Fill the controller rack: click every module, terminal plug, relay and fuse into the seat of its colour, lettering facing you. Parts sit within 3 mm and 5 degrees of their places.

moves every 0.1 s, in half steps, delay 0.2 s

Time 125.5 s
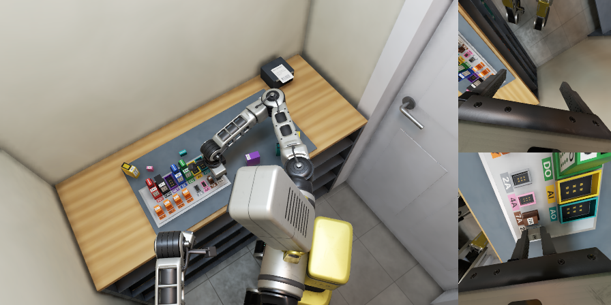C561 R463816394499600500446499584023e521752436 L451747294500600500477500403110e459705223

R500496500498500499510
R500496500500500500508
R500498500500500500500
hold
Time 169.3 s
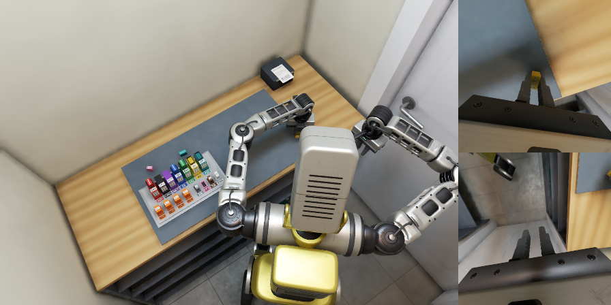C561 R600783401500600500439500579020e653740353 L549814441500600501600500492014e489751401

L376464462498478499500
L370470460499478502500
L368472459499478502500
L367476458497478501500
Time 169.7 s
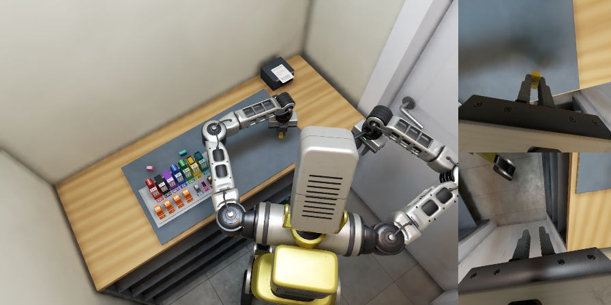C561 R600783401500600500439500579020e653740353 L527805434501600501600499505014e464746399

L367476458497478501500
L368478459499478502500
L368480459500478500500e403496413
L367484461500478500500
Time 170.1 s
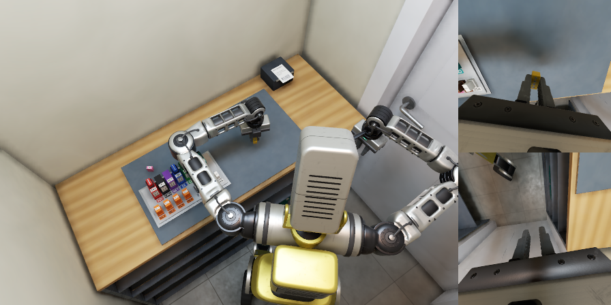C561 R600783401500600500439500579020e653740353 L499799425500600500598500521014e438744386

L367486461500478500500
L368490459499478502500
L370490460497478501500
L378492463499480502500
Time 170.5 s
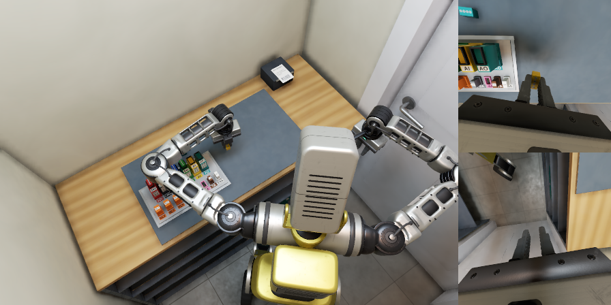C561 R600783401500600500439500579020e653740353 L468795415500600501592499538014e416745360

L389498467499482502500
L415502475499486502500
L441504482500490500500
L470506492500494500500
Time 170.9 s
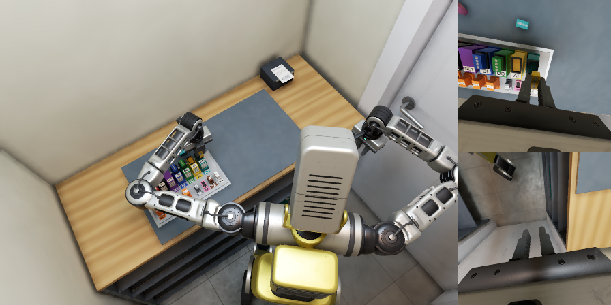C561 R600783401500600500439500579020e653740353 L446794408500600500587500550014e411748345

L489508498
L500510500
L500512500
L500508500
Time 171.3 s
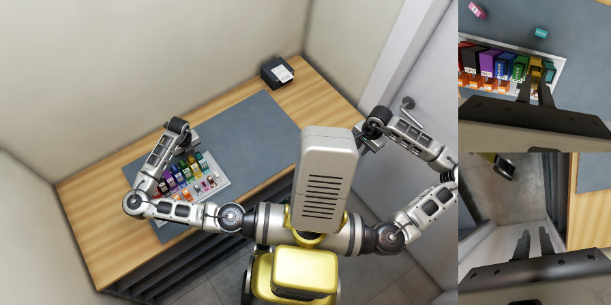C561 R600783401500600500439500579020e653740353 L438795405500600500584500554014e409749339

hold
hold
L496500502
L492502505
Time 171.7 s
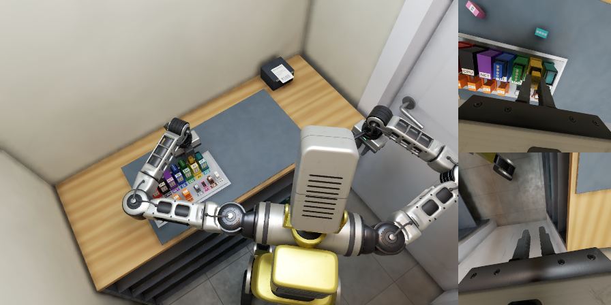C561 R600783401500600500439500579020e653740353 L438797405500600500584500554014e409749339

L494506503
L497508501
L500514500
L500522500
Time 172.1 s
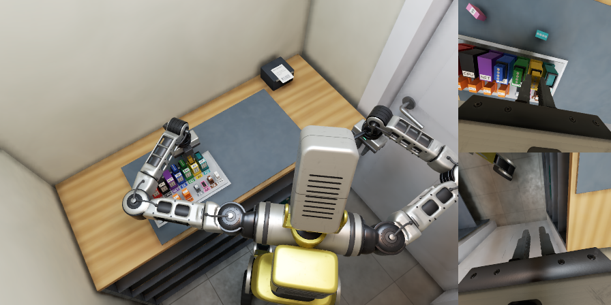C561 R600783401500600500439500579020e653740353 L437798406500600500584500554014e409749339

L500532500
L500546500
L500554500
L498552499
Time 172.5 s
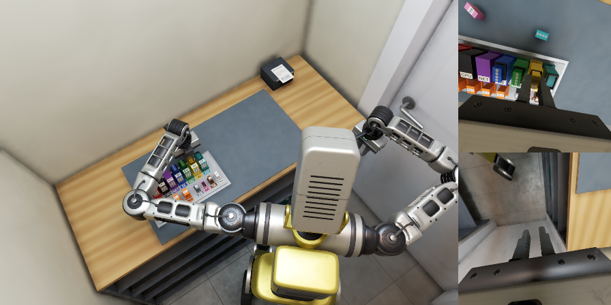C561 R601783400500600500439500579020e653740353 L437799406500600501584500554015e409749339

L499534497
L499516497
L499512497
hold
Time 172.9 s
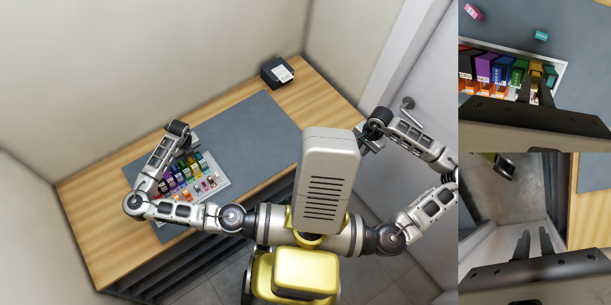C561 R600783400500600500439500579020e653740353 L437799406499600502584499554014e409749339

hold
hold
L501508498
L501504498
L501496498
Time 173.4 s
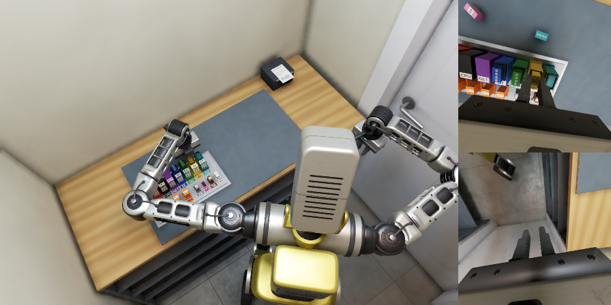C561 R600783401500600500439500579020e653740353 L437799406500600502584499554014e409749339

L499490497
L500488500
L500490500
hold
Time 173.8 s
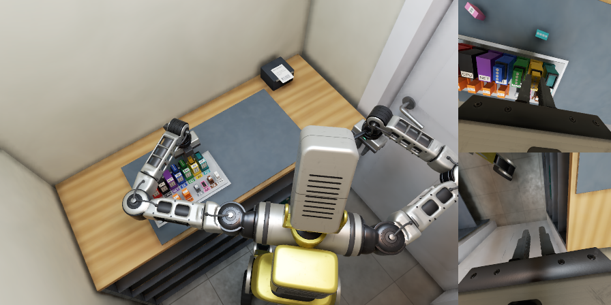C561 R600783401500600500439500579020e653740353 L437798406500600500584500554014e409749339

hold
hold
L499506502
L499512502
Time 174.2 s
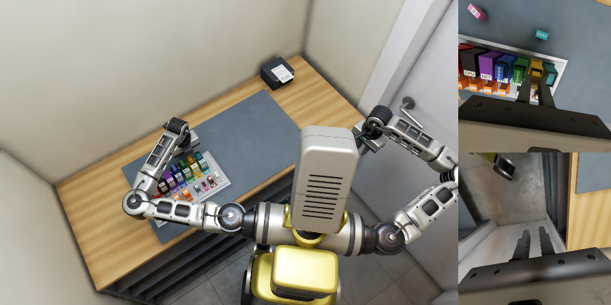C561 R600783401500600500439500579020e653740353 L437797406500600500584500554014e409749339

L500518500
L500522500
L500532500
L500546500
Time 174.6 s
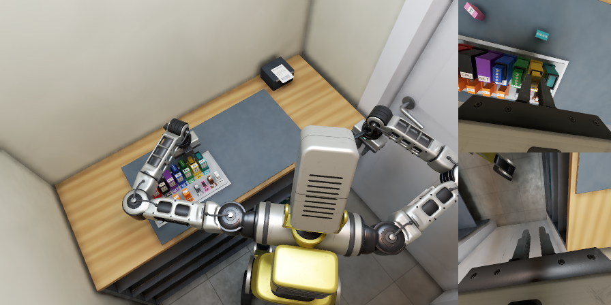C561 R600783401500600500439500579020e653740353 L437799406500600501584500554014e409749339

L500552500
hold
L498536499
L498516499
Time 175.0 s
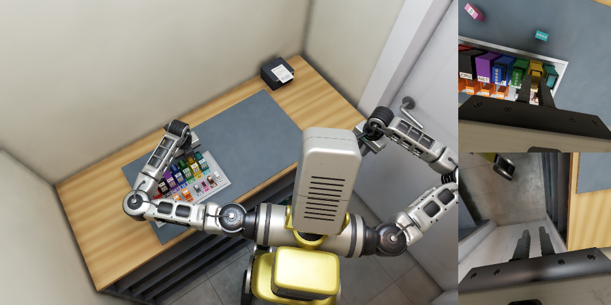C561 R601783400500600500439500579020e653740353 L437799406499600502584500554014e409749339

L498512499
hold
hold
hold
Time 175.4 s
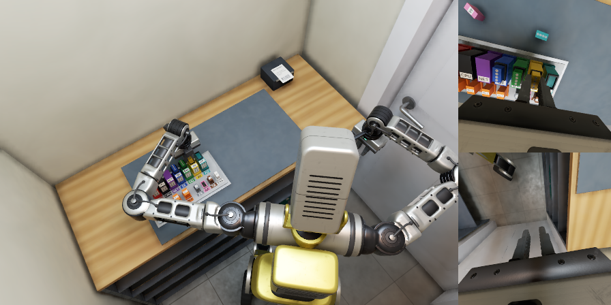C561 R600783401500600500439500579020e653740353 L437799406500600501584499554014e409749339

L500508500
L500504500
L500496500
L500490500
L500488500
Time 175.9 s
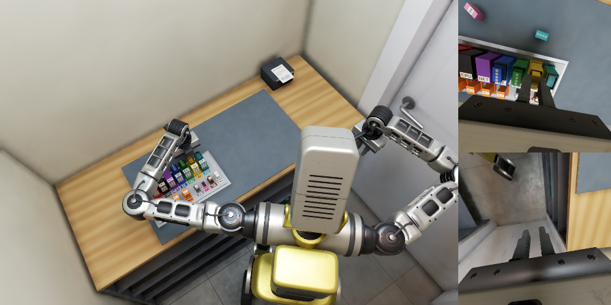C561 R600783401500600500439500579020e653740353 L437799406500600501584499554014e409749339

L500492500
L500496500
hold
hold
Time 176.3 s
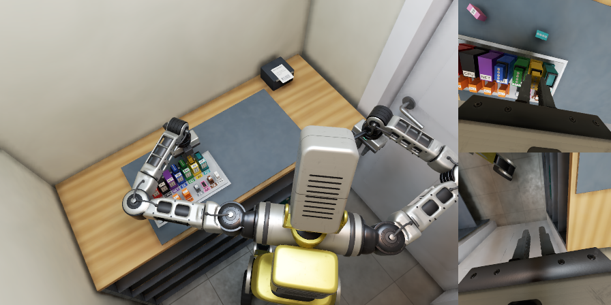C561 R600783401500600500439500579020e653740353 L437797406500600500584500554014e409749339

hold
L505502499500502500500
L509504496
L506506497
L501508498
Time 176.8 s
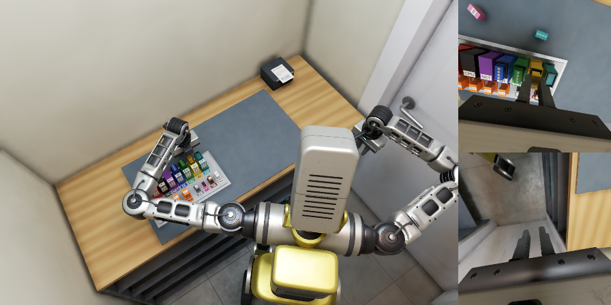C561 R600783401500600500439500579020e653740353 L437797406500600500585500553014e409749339

L500514500
L500522500
L500532500
L498544499
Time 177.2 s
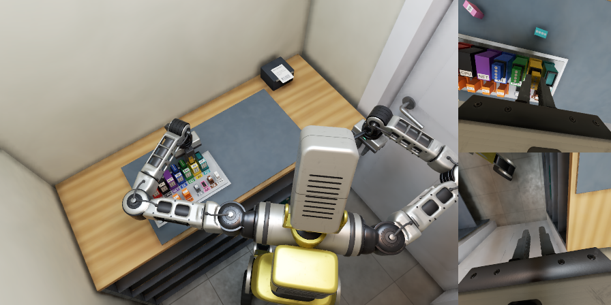C561 R600783401500600500439500579020e653740353 L438799405500600500585500553014e409749339

L498546499
hold
L500522500
L500504500
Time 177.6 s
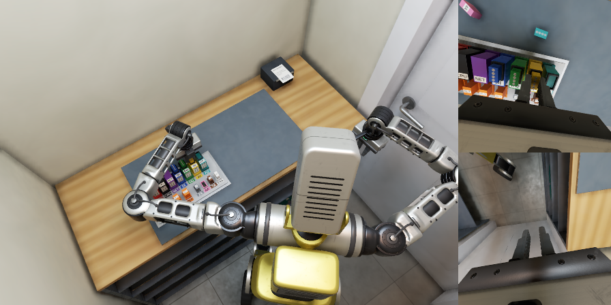C561 R601783400500600500439500579020e653740353 L438801406499600502584499554014e409749339

L500498500
hold
hold
hold
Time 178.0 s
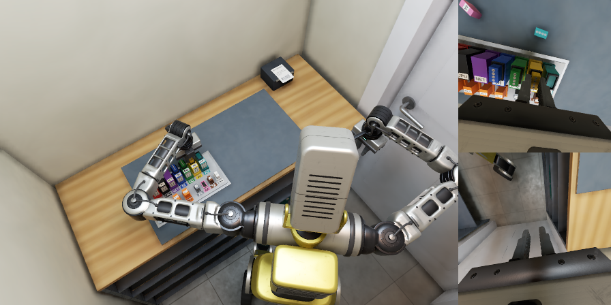C561 R600783401500600500439500579020e653740353 L438801406500600501585500553014e409749339

L501498498498500499510
L501498498498500499508
hold
hold
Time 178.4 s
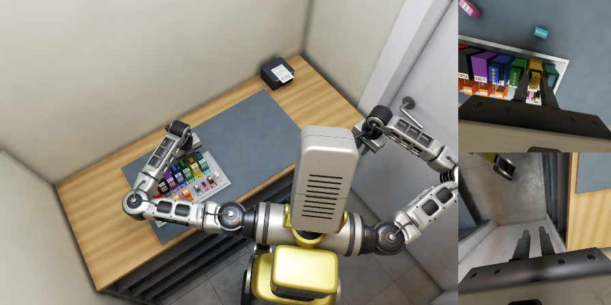C561 R600783401500600500439500579020e653740353 L438801405500600500585500553023e409749339

hold
hold
L500482500
L498464503
L490464517
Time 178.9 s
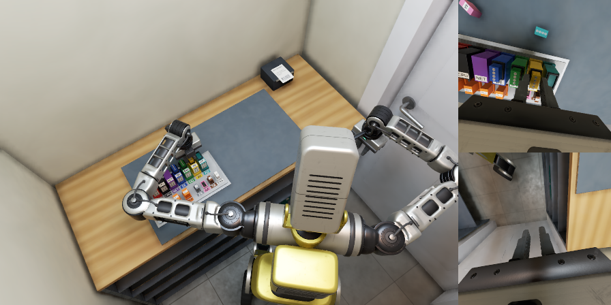C561 R600783401500600500439500579020e653740353 L438800405500600500585500553022e409749339

L478478533500504500521
L462502557500508500500
L451528571500508500500
L456552567499508502500
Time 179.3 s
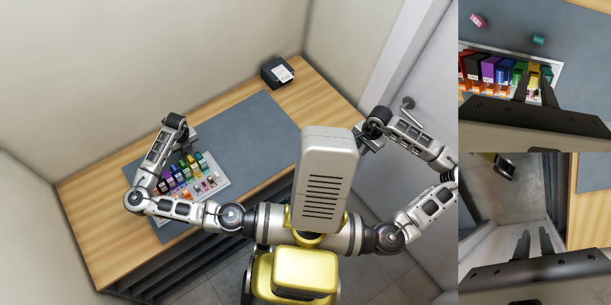C561 R600783401500600500439500579020e653740353 L434794410501600500586499552040e410749342

L464564553501506503500
L480568530
L491566511
L497550501
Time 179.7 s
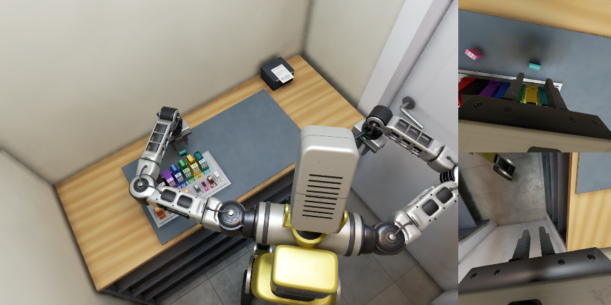C561 R600783401500600500439500579020e653740353 L425805423500600500588500548043e413749352

L500532500
hold
L500504500
hold
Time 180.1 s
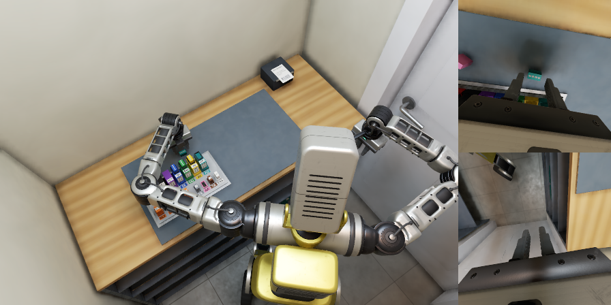C561 R600783401500600500439500579020e653740353 L425814424500600500588500548043e413751353

hold
L501510498500502500500
L501518498
L501524498
L500524500
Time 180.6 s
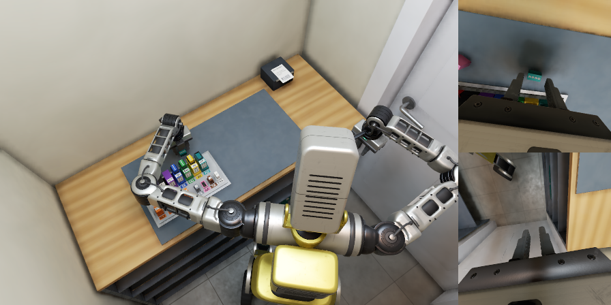C561 R600783401500600500439500579020e653740353 L425815423500600500588500547043e413751353

L500518500
L500512500500500500476
hold
L500504500
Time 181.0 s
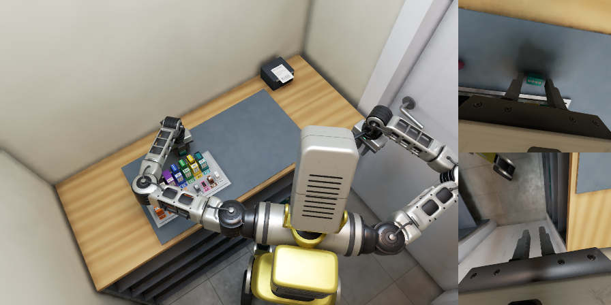C561 R600783401500600500439500579020e653740353 L425820423500600500588500547043e413752353

hold
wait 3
L501474498500506500500
L506444497500514500500
L518418490500534500500
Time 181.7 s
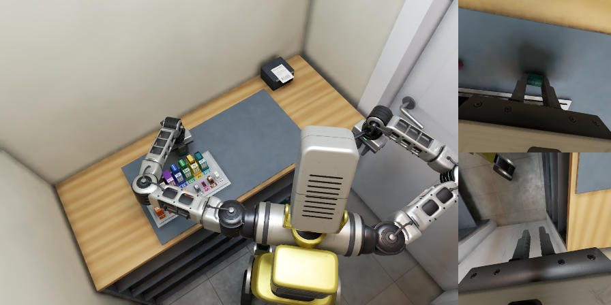C561 R600783401500600500439500579020e653740353 L425820423500600500588500547028e413752353

L527408481500556500500
L535406476500574500500
L539412474498584499500
L542428472498590499500
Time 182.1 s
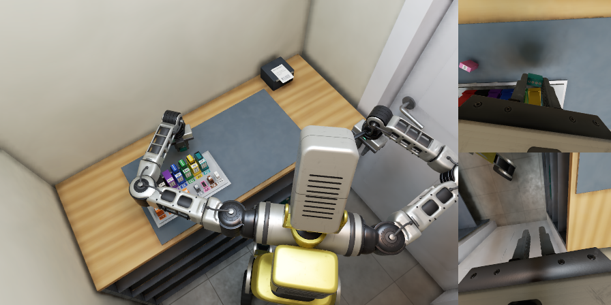C561 R600783401500600500439500579020e653740353 L429805421500600501597500524028e412750351

L542448472500590500500
L540474472499588502500
L539494474498582499500
L533512480498570499500
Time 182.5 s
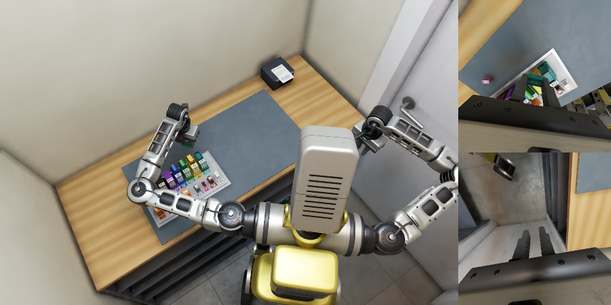C561 R600783401500600500439500579020e653740353 L437789416500600501592501460028e412748349

L525522485500554500500
L515530490500534500500
L508530495500516500500
L501528498
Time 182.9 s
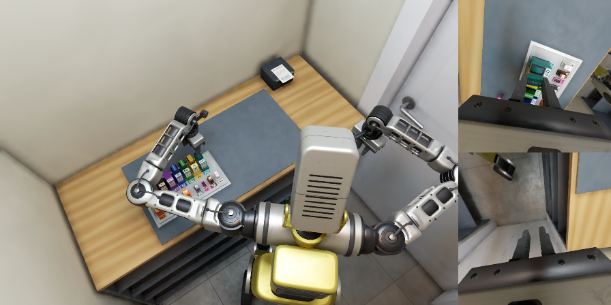C561 R600783401500600500439500579020e653740353 L445790411500600500560500420028e411748348

L500524500
L500514500
hold
L500500500
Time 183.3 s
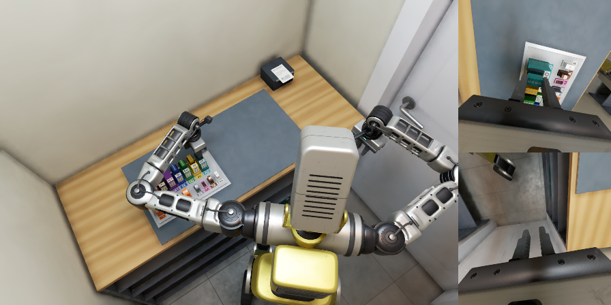C561 R600783401500600500439500579020e653740353 L445796410500600500554500416028e411749347

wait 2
L498504499
L498510499
L500516500
L500522500
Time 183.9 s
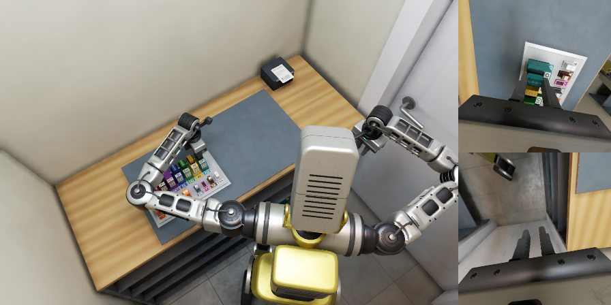C561 R600783401500600500439500579020e653740353 L445797410500600500554500416028e411749347

L500532500
L500546500
L498548499
hold
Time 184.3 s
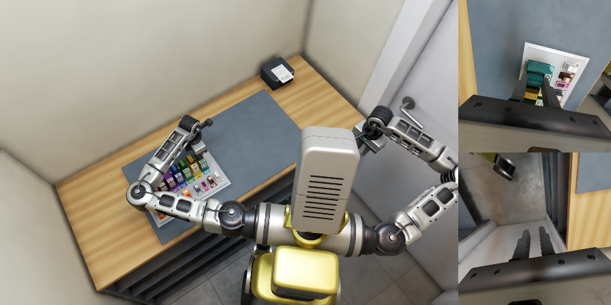C561 R600783400500600500439500579020e653740353 L445800410499600501554502416028e411749347

L498522499
L498504499
L498500499
hold
